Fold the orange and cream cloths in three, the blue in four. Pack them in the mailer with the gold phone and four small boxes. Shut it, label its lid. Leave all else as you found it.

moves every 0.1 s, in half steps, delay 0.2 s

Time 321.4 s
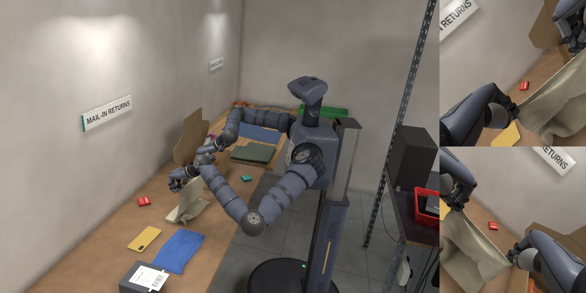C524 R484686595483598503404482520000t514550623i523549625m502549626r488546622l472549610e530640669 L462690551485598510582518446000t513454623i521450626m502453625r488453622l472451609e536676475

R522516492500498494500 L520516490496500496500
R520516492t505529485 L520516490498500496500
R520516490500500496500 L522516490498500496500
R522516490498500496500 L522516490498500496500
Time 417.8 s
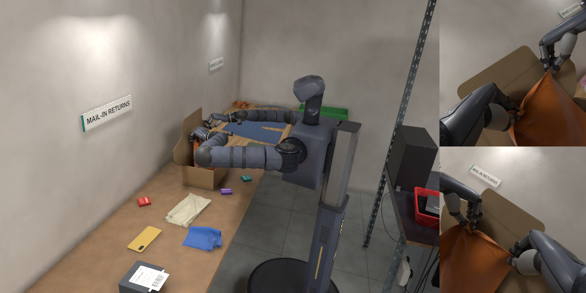C524 R487672692434574492426433491000t515546623i522553626m502547626r488547622l472549609e614657715 L473675656453574548552567448000t513462625i521450625m504451626r487453622l472451609e490645541

hold
hold
hold
hold
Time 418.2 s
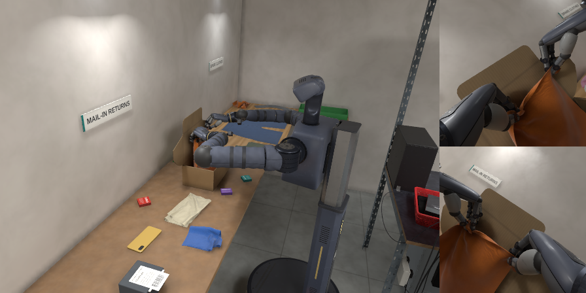C524 R487672691434574492426433491000t515546623i522553626m502547626r488547622l472549609e614657715 L473675656453574548552567447000t513462625i521450625m504451626r487453622l472451609e490645541

hold
R506504498500500496500 L506504498496500498500
R514508496502500490500 L512510496492500494500
R516510496502500488500 L514510496492500492500
R516510496502500488500 L514510496492500492500
R514512494502500488500e504494502 L512512496492500492500e500486504
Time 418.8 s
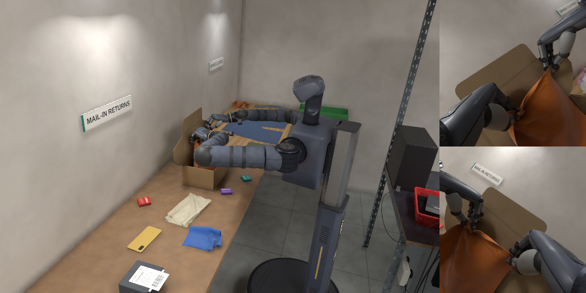C524 R489673691438578492422437491000t515546623i522553626m502547626r488547622l472549609e615656716 L475677655456578545555563445000t513462625i521450625m504451626r487453622l472451609e490644542

R514512494502500488500e502490502 L512512496492500490500
R514512494502498488500e506482504 L514512496490502490500
R516510494502498490500 L514510496490502492500
R516510494502500488500 L514510496492500492500
